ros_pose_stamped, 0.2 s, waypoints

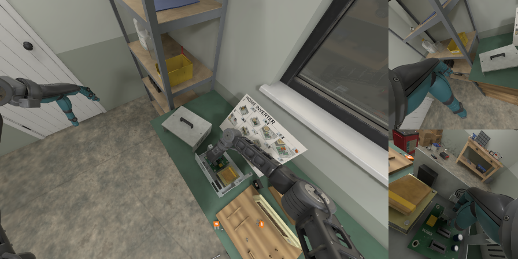R 486 -52 57, 1 -4 -100, -68 73 -3, 6, tips 16 32 124, 16 63 125, 7 45 62, -10 43 56. L 446 458 462, 0 0 -100, -100 0 0, 96, tips 15 12 123, 21 -106 124, 4 -106 125, -13 -107 122. Base. Head 11 59. Camera 227 13 827, 51 10 -86, 20 -98 0
right_pose: {position: {x: 0.4859, y: -0.0523, z: 0.0573}, orientation: {x: 0.368, y: -0.930, z: 0.018, w: 0.003}}
right_gripper: {position: 0.0064}
right_thumb: {thumb_x: 0.0156, thumb_y: 0.0325, thumb_z: 0.1240}
right_index: {index_x: 0.0159, index_y: 0.0625, index_z: 0.1247}
right_middle: {middle_x: 0.0066, middle_y: 0.0452, middle_z: 0.0625}
right_ring: {ring_x: -0.0099, ring_y: 0.0431, ring_z: 0.0561}
left_pose: {position: {x: 0.4456, y: 0.4584, z: 0.4615}, orientation: {x: -0.707, y: 0.707, z: 0.000, w: 0.000}}
left_gripper: {position: 0.0960}
left_thumb: {thumb_x: 0.0150, thumb_y: 0.0120, thumb_z: 0.1231}
left_index: {index_x: 0.0211, index_y: -0.1057, index_z: 0.1242}
left_middle: {middle_x: 0.0040, middle_y: -0.1062, middle_z: 0.1253}
left_ring: {ring_x: -0.0126, ring_y: -0.1069, ring_z: 0.1215}
base: {forward: 0.0000, left: 0.0000, turn_left: 0.000}
head: {pan: 0.199, tilt: 1.028}

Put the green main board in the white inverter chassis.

right_pose: {position: {x: 0.4861, y: -0.0532, z: 0.0564}, orientation: {x: 0.370, y: -0.929, z: 0.019, w: 0.003}}
right_gripper: {position: 0.0000}
right_thumb: {thumb_x: 0.0161, thumb_y: 0.0384, thumb_z: 0.1220}
right_index: {index_x: 0.0164, index_y: 0.0570, index_z: 0.1227}
right_middle: {middle_x: 0.0066, middle_y: 0.0452, middle_z: 0.0624}
right_ring: {ring_x: -0.0099, ring_y: 0.0432, ring_z: 0.0561}
left_pose: {position: {x: 0.4457, y: 0.4584, z: 0.4616}, orientation: {x: -0.707, y: 0.707, z: 0.000, w: 0.000}}
head: {pan: 0.200, tilt: 1.028}
